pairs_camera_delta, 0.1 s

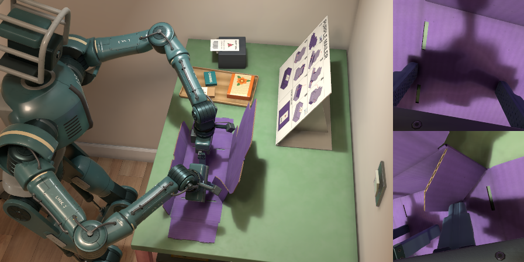R 42 178 1708, 42 21 88, -14 98 -17, 0. L 30 86 1826, 3 69 72, -16 72 -68, 105. Base. Camera 1391, -3 -69 -72

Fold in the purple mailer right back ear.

R: position x=+2 y=+2 z=+1 rotation rx=+0.0 ry=-0.1 rz=+0.0 grip=+1 | L: position x=-1 y=+7 z=+6 rotation rx=-0.3 ry=-0.2 rz=+0.3 grip=-1 | base forward=+0 left=+0 turn_left=+0.0
